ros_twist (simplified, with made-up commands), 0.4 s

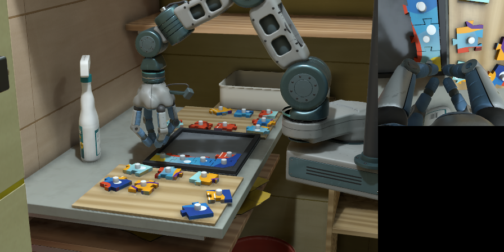R 490 267 78, 0 0 -100, 53 85 0, 20, tips 0 -20 157, 18 0 156, 0 19 156, -18 0 156. Base. Camera -466 1528 614, 53 -79 -30, -83 -55 -2

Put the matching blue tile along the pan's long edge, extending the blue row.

twist: {linear: {x: 0.000, y: 0.244, z: 0.014}, angular: {x: -0.01, y: 0.01, z: -0.43}}
gripper: {position: 0.023}
thumb: {thumb_x: 0.000, thumb_y: -0.002, thumb_z: 0.001}
index: {index_x: 0.004, index_y: 0.000, index_z: 0.002}
middle: {middle_x: 0.000, middle_y: 0.002, middle_z: 0.002}
ring: {ring_x: -0.004, ring_y: 0.000, ring_z: 0.002}
cmd_vel: {linear: {x: 0.000, y: 0.000}, angular: {z: 0.000}}
